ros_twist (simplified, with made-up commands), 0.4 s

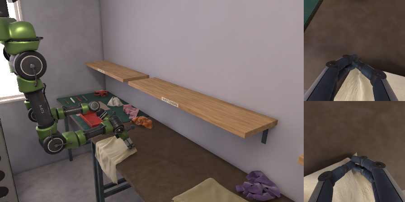R 591 -145 847, 45 -12 -88, -26 -97 0, 0, tips 0 -6 142, 12 2 144, -12 2 145. L 593 104 848, 46 12 -88, 26 -97 0, 0, tips 0 3 144, 12 -1 147, -12 -3 146. Base. Camera -34 -1310 1607, 52 78 -33, 83 -56 0

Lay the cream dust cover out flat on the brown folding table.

right_twist: {linear: {x: -0.005, y: 0.002, z: 0.004}, angular: {x: 0.00, y: -0.01, z: 0.00}}
right_gripper: {position: 0.000}
right_thumb: {thumb_x: 0.000, thumb_y: 0.000, thumb_z: 0.000}
right_index: {index_x: 0.000, index_y: 0.000, index_z: 0.000}
right_middle: {middle_x: 0.000, middle_y: 0.000, middle_z: 0.000}
left_twist: {linear: {x: -0.006, y: 0.001, z: 0.004}, angular: {x: 0.00, y: -0.01, z: 0.00}}
left_gripper: {position: 0.000}
left_thumb: {thumb_x: 0.000, thumb_y: 0.000, thumb_z: 0.000}
left_index: {index_x: 0.000, index_y: 0.000, index_z: 0.000}
left_middle: {middle_x: 0.000, middle_y: 0.000, middle_z: 0.000}
cmd_vel: {linear: {x: 0.083, y: -0.008}, angular: {z: 0.000}}
